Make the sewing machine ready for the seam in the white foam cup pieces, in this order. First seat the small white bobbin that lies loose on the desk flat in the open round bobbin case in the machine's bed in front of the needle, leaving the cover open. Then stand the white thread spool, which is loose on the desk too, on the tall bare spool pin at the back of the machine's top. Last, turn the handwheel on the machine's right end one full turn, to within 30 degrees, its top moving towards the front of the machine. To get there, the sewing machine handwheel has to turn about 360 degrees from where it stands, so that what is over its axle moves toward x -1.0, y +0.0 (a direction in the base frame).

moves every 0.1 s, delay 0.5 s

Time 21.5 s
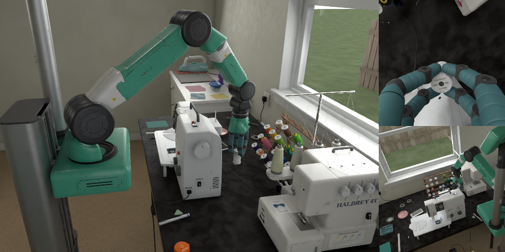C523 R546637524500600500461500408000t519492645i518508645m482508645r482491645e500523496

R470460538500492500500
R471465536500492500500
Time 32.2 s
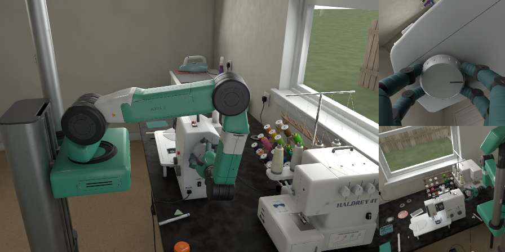C523 R511636517481500598454588491052t519467646i518535646m482533646r482468646e526560456

R503500500510500445500
R503500500510500444500
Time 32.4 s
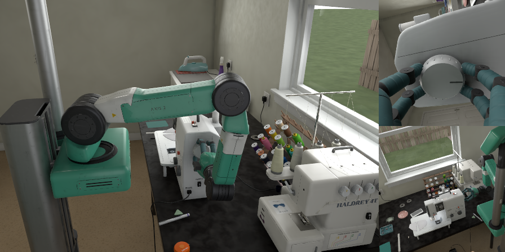C523 R511636517482500598491600499052t519467646i518535646m482533646r482468646e526561455

R502499500510500445500
R502499500510500445500
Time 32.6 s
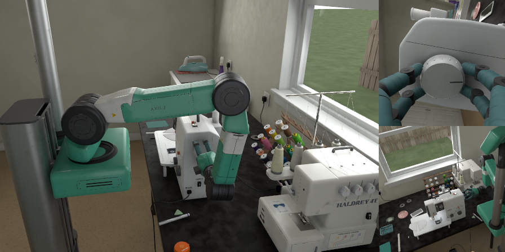C523 R511636517482500598529595505052t519467646i518535646m482533646r482468646e526560455

R502499500510500445500
R502499500510500445500
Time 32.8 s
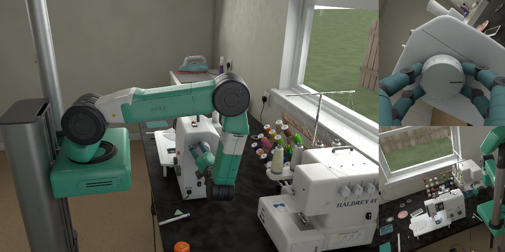C523 R511636517482500598562577512052t519467646i518535646m482533646r482468646e526561455

R501498500510500446500
R501498500510500447500
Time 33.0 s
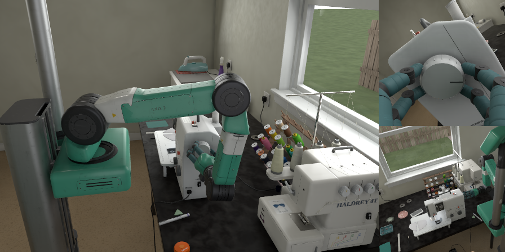C523 R511636517481500598582555515052t519467646i518535646m482533646r482468646e526561455

R501498500509500451500
R500499500508500458500
